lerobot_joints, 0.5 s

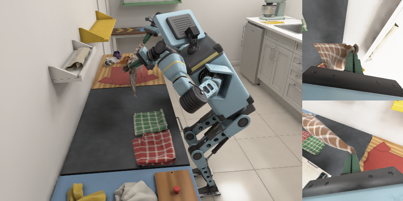R joints 137 68 -48 122 103 -92 20, 438 -270 1158, 62 37 -70, 61 -78 13, 2. L joints 135 62 -57 124 -100 75 -34, 521 223 1154, 79 -36 -49, 54 4 84, 3. Torso joints 303. Base. Camera 481 1492 1600, -4 -88 -46, -100 6 -4
{"right_j1.pos": 137.1, "right_j2.pos": 67.9, "right_j3.pos": -48.0, "right_j4.pos": 122.2, "right_j5.pos": 103.1, "right_j6.pos": -91.6, "right_j7.pos": 20.2, "right_grip.pos": 2, "left_j1.pos": 134.7, "left_j2.pos": 62.1, "left_j3.pos": -57.3, "left_j4.pos": 123.8, "left_j5.pos": -100.2, "left_j6.pos": 75.2, "left_j7.pos": -34.0, "left_grip.pos": 2, "t1.pos": 303.4, "forward.pos": 0.0, "left.pos": 0.0, "turn_left.pos": 0.0}

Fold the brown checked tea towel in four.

{"right_j1.pos": 137.1, "right_j2.pos": 67.9, "right_j3.pos": -48.0, "right_j4.pos": 122.2, "right_j5.pos": 103.1, "right_j6.pos": -91.6, "right_j7.pos": 20.2, "right_grip.pos": 4, "left_j1.pos": 134.7, "left_j2.pos": 62.1, "left_j3.pos": -57.3, "left_j4.pos": 123.9, "left_j5.pos": -100.3, "left_j6.pos": 75.2, "left_j7.pos": -34.0, "left_grip.pos": 0, "t1.pos": 303.4, "forward.pos": 0.0, "left.pos": -0.1, "turn_left.pos": 0.0}
